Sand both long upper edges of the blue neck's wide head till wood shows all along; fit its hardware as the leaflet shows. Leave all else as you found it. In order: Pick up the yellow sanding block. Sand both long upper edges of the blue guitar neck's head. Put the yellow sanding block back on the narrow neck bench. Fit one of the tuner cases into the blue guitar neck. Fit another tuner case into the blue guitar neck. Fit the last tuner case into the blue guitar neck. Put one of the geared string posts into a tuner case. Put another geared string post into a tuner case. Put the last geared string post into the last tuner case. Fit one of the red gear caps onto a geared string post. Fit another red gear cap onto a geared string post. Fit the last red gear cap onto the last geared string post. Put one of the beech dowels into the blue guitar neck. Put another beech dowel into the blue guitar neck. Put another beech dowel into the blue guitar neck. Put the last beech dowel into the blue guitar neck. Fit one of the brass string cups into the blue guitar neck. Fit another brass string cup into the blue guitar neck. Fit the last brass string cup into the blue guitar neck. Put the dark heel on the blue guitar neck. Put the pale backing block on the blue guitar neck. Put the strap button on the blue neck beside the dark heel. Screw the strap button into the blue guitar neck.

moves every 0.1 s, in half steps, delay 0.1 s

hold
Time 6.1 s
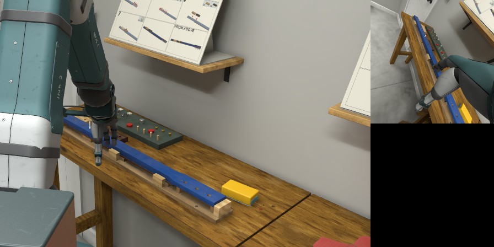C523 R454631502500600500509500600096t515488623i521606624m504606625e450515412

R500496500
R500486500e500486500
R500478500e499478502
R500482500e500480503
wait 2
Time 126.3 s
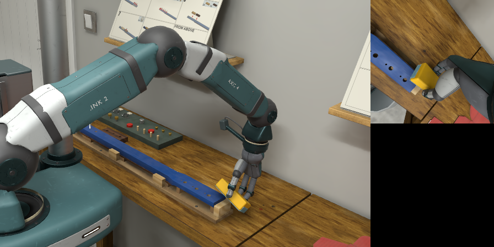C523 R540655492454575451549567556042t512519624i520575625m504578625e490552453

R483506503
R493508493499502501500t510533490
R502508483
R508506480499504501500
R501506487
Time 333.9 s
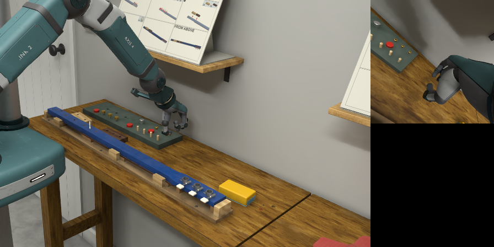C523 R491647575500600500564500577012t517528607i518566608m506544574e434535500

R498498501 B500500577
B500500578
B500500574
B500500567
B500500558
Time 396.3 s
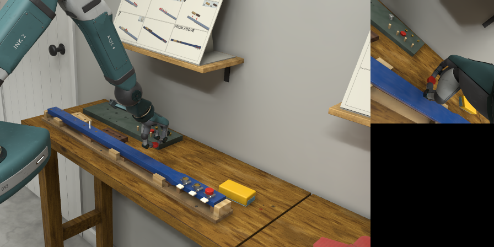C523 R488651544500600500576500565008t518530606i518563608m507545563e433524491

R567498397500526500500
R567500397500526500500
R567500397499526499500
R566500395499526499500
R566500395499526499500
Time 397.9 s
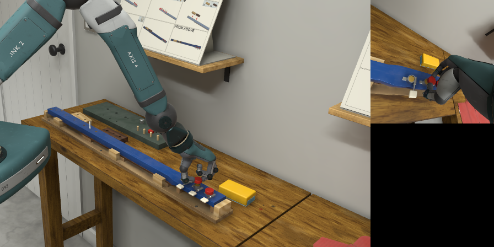C523 R517652500500600500595500531008t517530607i518563608m507545563e445525473

R498510506503502497500
R499516504503502497500
R500514503
R499510501
hold
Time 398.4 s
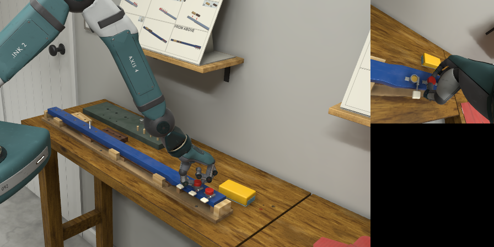C523 R517655501502600502595498530008t517530607i518563608m507545563e447527474

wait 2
Rt500501499i501497498
Rt501500500i500499500
Rt500498500i500502500
Rt499495500i499504500
Rt499494501i499506499m500499503
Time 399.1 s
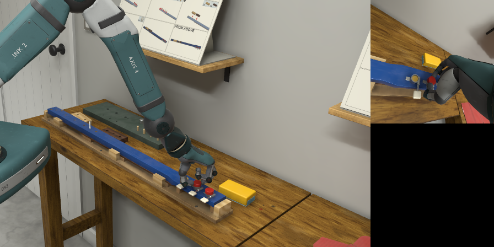C523 R516655501502600502595498530012t517528607i517565608m507545563e447527474

Rt499496500m500500506
Rt501499500m500499507
Rm500500506
R500494500i500499500m500500505
R501482499i500499500
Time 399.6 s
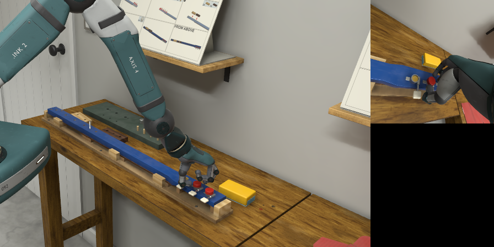C523 R516655501502600502595498530017t517524607i517570607m507544571e447527474

R501480499t500511499i501489500m500500503
R499488499t500505498i501496499m500500501
Rt500503499i500497500
R500500500t500503500i500498500
Rt500504498i501491497m500500498
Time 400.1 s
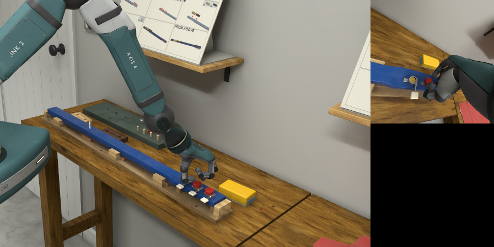C523 R516652501502600502595498530008t517530606i518564607m507544574e445525473

Rt500500501i500496500m500500501
Rt500502501i500498501m500500501
hold
Rt501505498i501495498m500500499
Rt500502500i500499500m499500500
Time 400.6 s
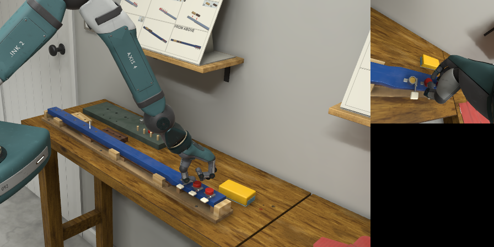C523 R517652501502600502595498530002t517534607i518559608m507544574e445525473

R500502500t501504498i501495498m500500499
R500508500t500499501i500503501m500500501
R500514500
R500516500i499503501
R500512500
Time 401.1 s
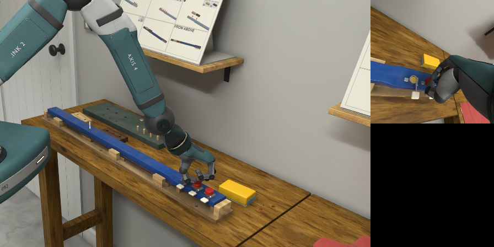C523 R517654501502600502595498530000t518536605i519558607m506543574e446526474

hold
Ri499501502
Rt500499502i499502502
hold
R499500501i499502502
R496484507500498500500t500498502
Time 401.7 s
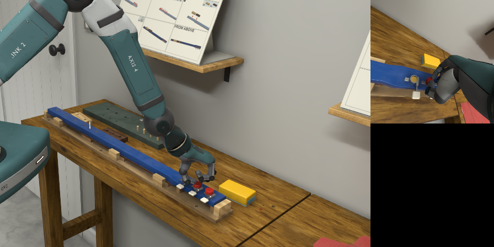C523 R517654501502600502595498530000t517536605i518558607m506543575e446526474

R490478529499492499500t500487502i498514502
R480482562496480499500t500489501i499512500
R471494587494472498500i499508499
R469500601494470498500t500498499
R467500604494468498500i500499499
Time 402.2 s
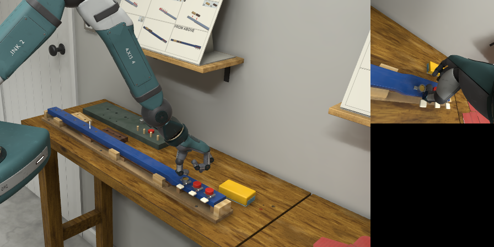C523 R512651514503600499590498544016t517525608i517570608m506543575e442525480

R464500604494468498500
R464500604496468496500
R465502606496470496500
R464508604496470496500
R464520601497472495500
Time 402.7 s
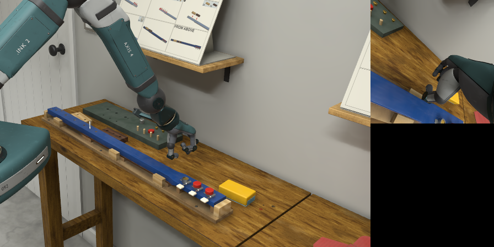C523 R504651540507600495574498567016t517525607i517569608m506543575e440528491

R464522601497472495500
R464516604497472495500
R464508604497472495500
R462506603497474495500
R462506603497474495500
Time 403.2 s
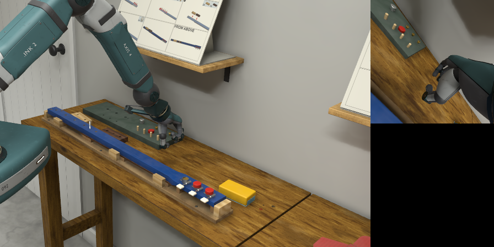C523 R496655565513599493555498583016t517525607i517569608m506543575e437536504

R462506603497474495500
R464506601497474495500
R462506603497474495500
R464506599497476495500
R465506594498478493500
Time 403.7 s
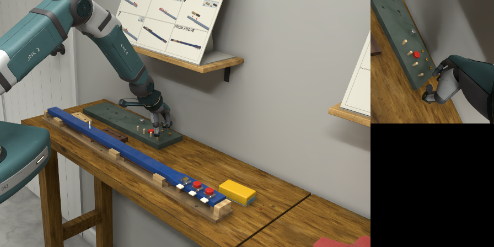C523 R488657591519598493535500594016t517525607i517569608m506543575e433545515

R469506577500482494500
R475510553500488497500
R480508528
hold
R495500503
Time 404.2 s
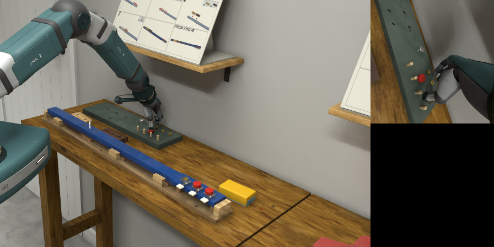C523 R482659606523597494524500597016t517525607i517569608m506543575e431551521

hold
R500500500
R493502502500498500500
R479504503501496499500
R473512503501496499500
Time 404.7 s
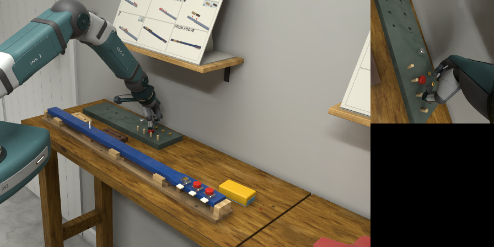C523 R480659606523597495523500597016t517525607i517569608m506543575e430551521

R482520503500496500500
R492526501
R497526500
R499518499
R500508500
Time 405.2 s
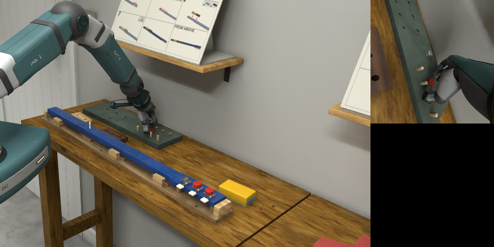C523 R477665606523597495521500598016t517525607i517569608m506543575e430554523

hold
hold
Rt500505499i500495500
hold
Rt500504500
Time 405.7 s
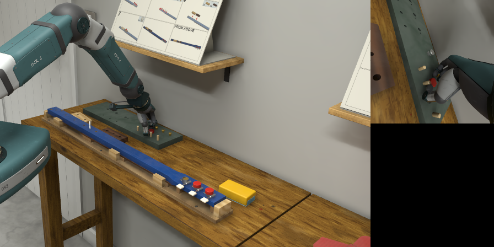C523 R477665606523597495521500598011t517528606i517566608m506543575e430554523

Rt500502500i500495500
hold
Rt500502500i500495500
Rt500499500i500499500
Rt500501499i500498499m500500498
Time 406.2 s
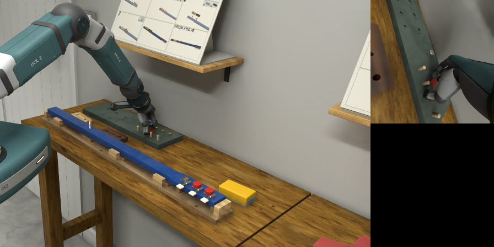C523 R477665607523597495521500598008t517529607i518562608m506543575e430554523

Rt501503498i501497498m500500497
Rm500500497
Rt500505498i501495498m500500497
Rm500500497
Rm500500497
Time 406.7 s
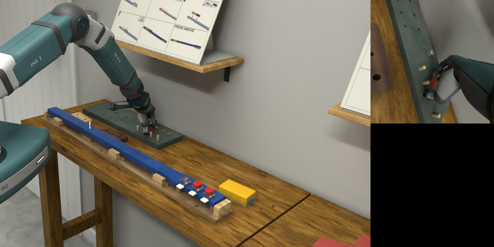C523 R477665606523597495521500598007t518530606i518562608m507544570e430554523

Rm500500497
hold
R501490499m500500497
R501472499
R506460481500502500500t500503498i501494497m500500497
R514468451500506500500
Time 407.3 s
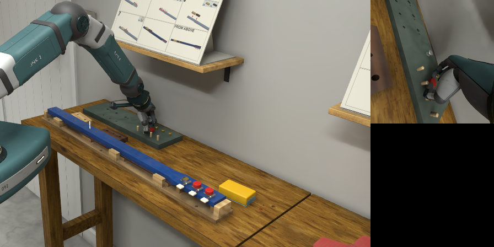C523 R478660605523597495522500598007t518530607i518563608m507544565e430551521

R525480421500510500500
R532488403500514500500m500501498
R535490394499516501500
R537490391499516501500
R539490390500518500500
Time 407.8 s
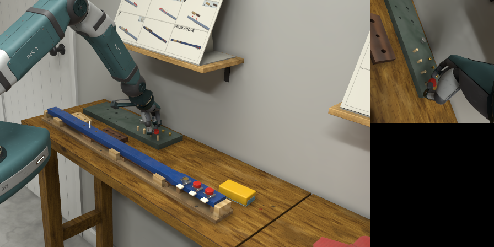C523 R484657585522597493532500595008t518530607i518562608m507545563e433539511

R539490390500518500500
R539488390499518501500
R539480390497518500500
R539476390500520500500
R537476391500520500500
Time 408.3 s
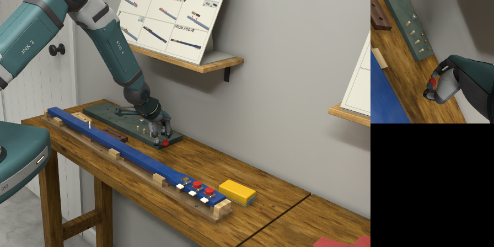C523 R494653555521597489548499588008t518530607i518562608m507545562e435529497

R539484390499522501500
R540492388499522501500
R541498387497522500500
R541498387499524499500
R539498390500524500500
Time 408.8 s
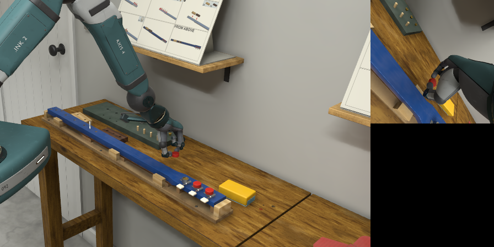C523 R502650530518597485563500578008t518530607i518562608m507545562e438524485

R536500393500524500500
R529504413497518500500
R519508445497510500500
R510508474
R504504490500502500500
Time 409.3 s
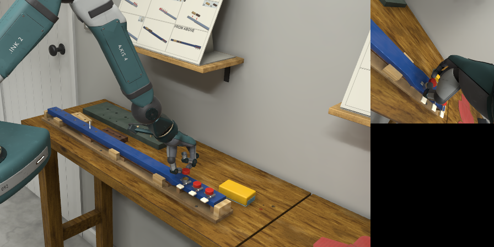C523 R508651510516597483574500567008t518530607i518562608m507545562e441523478

hold
hold
hold
R499506501
R497512503
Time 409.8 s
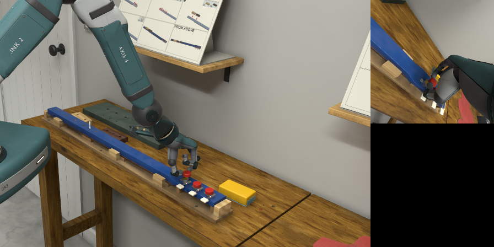C523 R509652510516597483574500567008t518530607i518562608m507545562e441524478

R497514503499500501500
R499512501
R499508501
R499504501500500500500
R500500500
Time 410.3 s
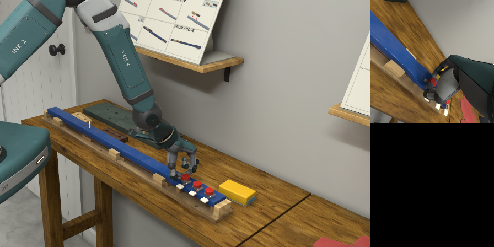C523 R508654510515597482574501567008t518530607i518562608m507545562e443525479

hold
Rt499502499i501495498
R500500500t499501499i500498499
Rt500499500i500501500
Rt500496501i500503500
Rt500494501i500506500
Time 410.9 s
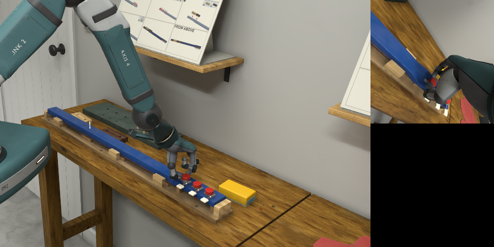C523 R508654510515597482574501567008t518530606i518563608m507545562e443525479

Ri499506499m500499505
Rt499498499m500499506
Rm500501507
R501498499m500500506
R504490496m500500505
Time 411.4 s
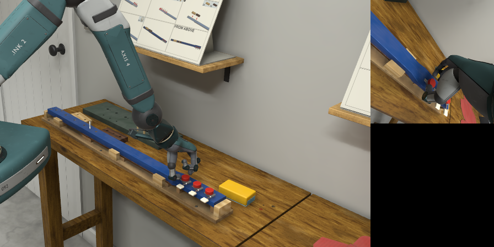C523 R508654510515597482574501567017t517525606i517569607m507544569e443525479

R507482493500502500500m500499504
R505484494
hold
hold
Rt501506500i501495500
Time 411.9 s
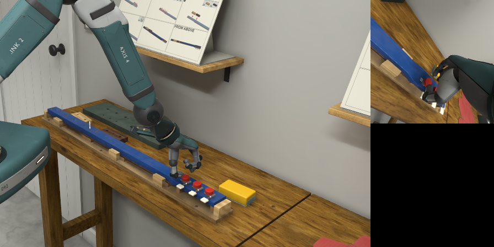C523 R509652509515597482575501566016t517525606i517569607m507543574e441524478

Rt500507500i500497500
Rt501507498i501494498m500500498
Rt500506500i500496500m499500500
Rt500499500i500496501m500500501
Rt500499501i500497502
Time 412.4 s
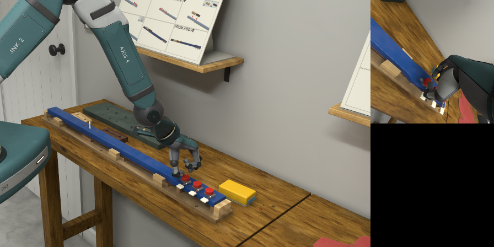C523 R509652509515597482575501566004t518533606i518563607m506543573e441524478

Rt500500501i500496500
Rt500503500
Rt500502499i500497499
Rt501509495i502491495m500500497
Rt500502499i500497499m500500499
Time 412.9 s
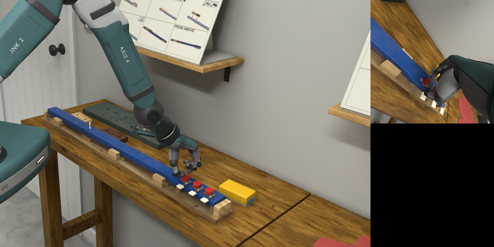C523 R509652509515597482575501566001t518534606i518559607m507543574e441524478

Rt501507497i501494497m500500498
Rt500497503i499505503m500500502
R500506500
R500512500
R500516500
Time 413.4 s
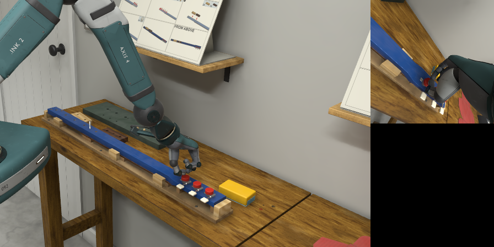C523 R509653509515597482575501566000t518536606i518558607m507543574e442524478

R500514500
R499512499
Rt499499501
hold
Ri499501502
R500508497
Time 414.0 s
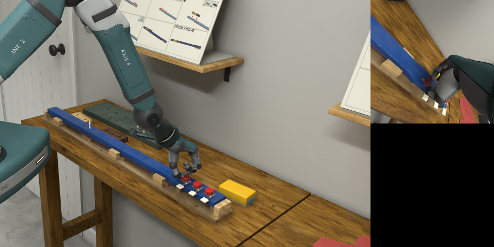C523 R509654509515597483575500566000t517536605i519558606m507543574e443525479

R500498497t500499502
R500488497i499501503
R500488497
Ri500501500
R500504500t500501499i500500498
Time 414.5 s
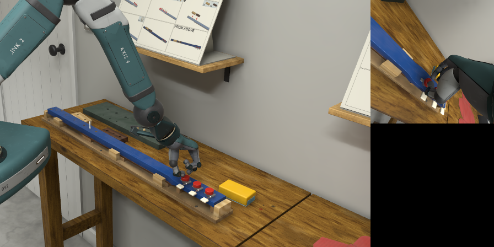C523 R509652509515597482575501566001t517534607i518559609m507543574e441524478

R500512500
R500516500i500499499
R501514499
R500518497t501499500
R500522497t501502499i501498499m500500499
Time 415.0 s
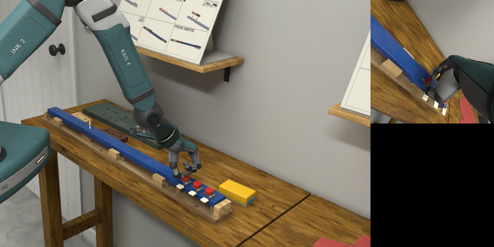C523 R509654509515597482575500566001t517535605i518559606m507543574e443525479

Rt501505498i501495498m500500497
Rt501508498i501492498
Rt502509497i501491497m500500497
Ri501493498m500500497
R493512493t501502500i501496500m500500497
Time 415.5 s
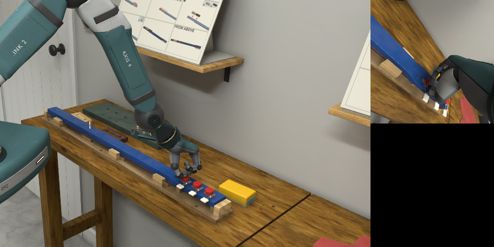C523 R510655510515597483575500566000t518542602i519555604m507543571e444526479

R494498495t501500501i500497501m500500497
R494482500i500498501
R499474523503500503500t500497502i499501502m499500500
R502476549507502504500t500493503i499506502m500499503
R503484569510502506500t500490504i499509502m500498504
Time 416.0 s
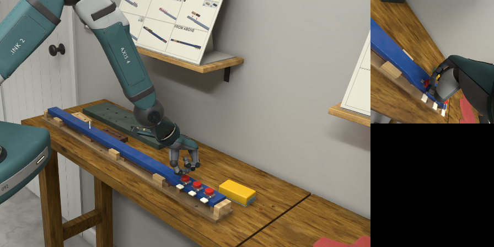C523 R509651512514598484575500566000t518540604i519555606m506543568e441524480

R503490578510502506500m500499504
R502492582512504508500t499495501
R501494584512504508500m500502503
R501494584510504509500
R502494582509504508500
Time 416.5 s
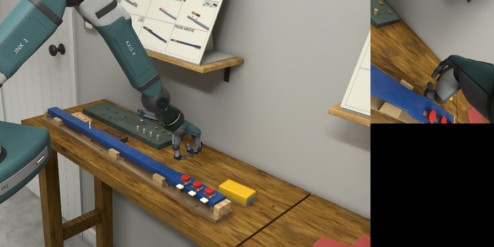C523 R510649532507599492577500564006t517531607i518563607m506543573e441527487

R502494576509504508500
R500494569510504506500
R499496552507504504500
R499496537504502504500
R500498518
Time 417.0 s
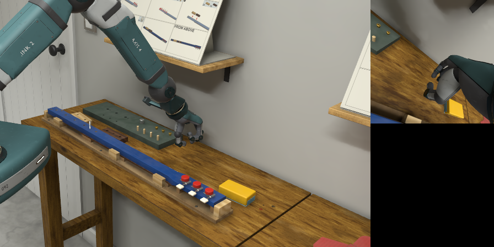C523 R510648549501600499579500561007t517531607i518563607m507544574e441531493

hold
hold
hold
B500500505
B500500518
R499500501 B500500537
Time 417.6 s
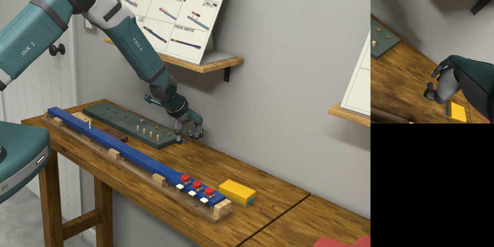C523 R510647552500600500579501562007t517531607i518563607m507544574e441531495

R497500503 B500500553
B500500562
B500500563
B500500557
B500500544
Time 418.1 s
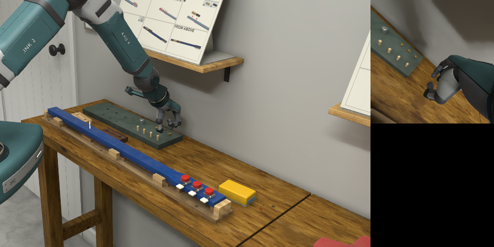C523 R489647576500600499565501576007t517531607i518563607m507544574e432531507

B500500525
hold
R503500498
hold
hold
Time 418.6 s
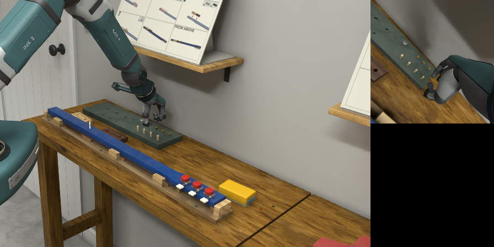C523 R482648582500600499561501580007t517531607i518563607m507544574e430531509

hold
R507512507
R517528515
R527544523500502500500
R530550528
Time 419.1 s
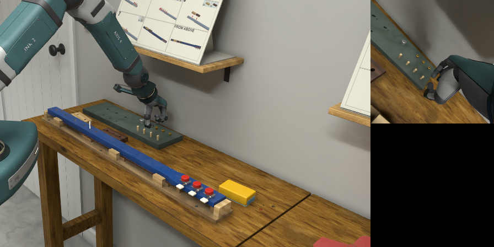C523 R485652585500600499561501579007t517531607i518563607m507544574e433536512

R519544526
R505530518502500499500
R497514509
hold
R500500500
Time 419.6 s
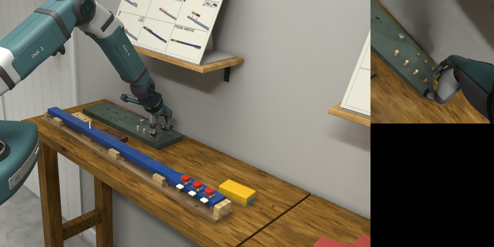C523 R487659589500600500561500579007t517531607i518563607m507544574e436543516

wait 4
R498500501500500500500
hold
hold
hold
R493508504500498500500
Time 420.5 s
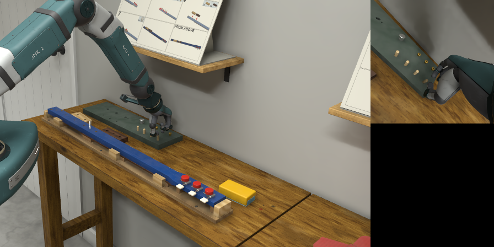C523 R487659590500600500561500579007t517531607i518563607m507544574e436543516

R488516508
R490522507500498500500
R497522502
hold
R500504500
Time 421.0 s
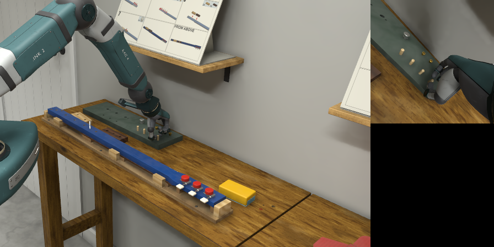C523 R485664591500600500560500580007t517531607i518563607m507544574e436546518

hold
Rt500505500i500496501
hold
Ri500495500
Ri500494500
Ri501494500
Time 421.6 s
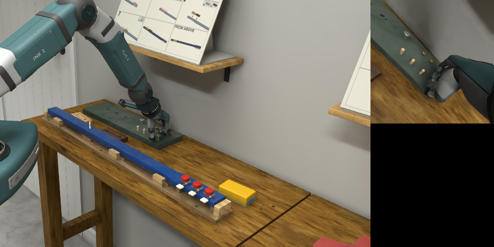C523 R485664591500600500560500580000t517536607i518558608m507544574e436546518

Rt501496500i501495500
Rt500499499i500499499
Rt500502498i500498498m500500498
Rt500504498i500497497m500500497
Rm500500497
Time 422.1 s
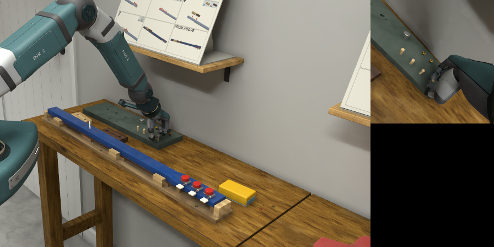C523 R485664591500600500560500580000t517535606i519555608m507544573e436546518

Rt501504499i501495498m500500497
Rm500500497
Rm500500497
Rm500500497
Rm500500497
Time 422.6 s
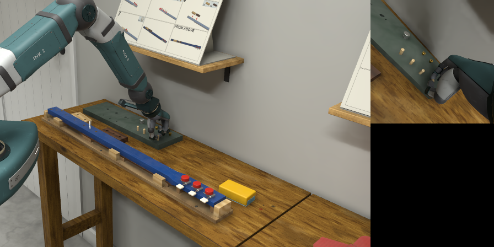C523 R485664591500600500560500580000t518536606i519555608m507544568e436546518

R499490498
R499472498m500500497
R492456503500498500500
R478450507500496500500
R455462515500492500500t500504498i501495497m500501498
